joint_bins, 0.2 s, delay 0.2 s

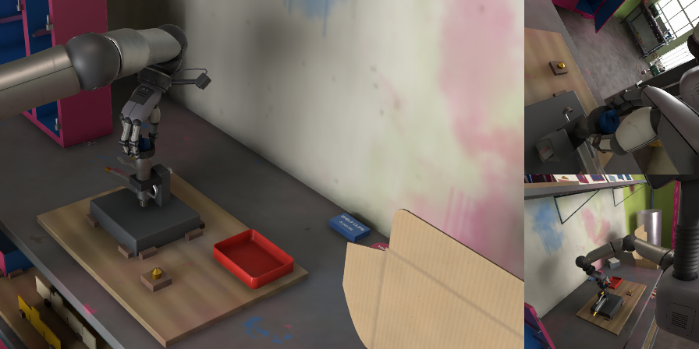R joints 107 21 55 65 129 108 18, 490 -136 190, -1 1 -100, -95 -30 0, 37, tips 14 15 104, 20 65 105, 5 64 105, -9 36 47. Torso joints 825. Base. Camera -291 -1358 1003, 57 64 -51, 76 -64 4

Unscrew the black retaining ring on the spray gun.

141 133 126 164 94 110 82 71 128 128 128 128 128 128 128 128 128 128 128 128 128 128 128 128
